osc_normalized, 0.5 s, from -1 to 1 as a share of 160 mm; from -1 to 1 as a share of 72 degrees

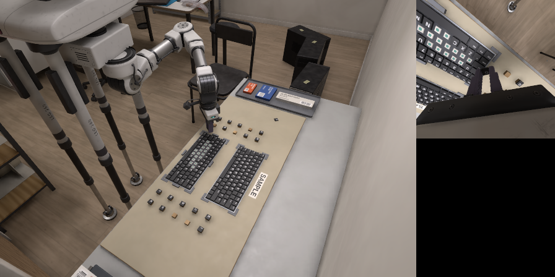R 553 81 58, 0 1 -100, -69 72 1, 17. Base. Camera 921 -640 807, -33 62 -71, 91 42 -5

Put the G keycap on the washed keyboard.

[0.005, -0.627, -0.089, 0.000, 0.002, -0.587, 0.73, 0.000, 0.000, 0.000]
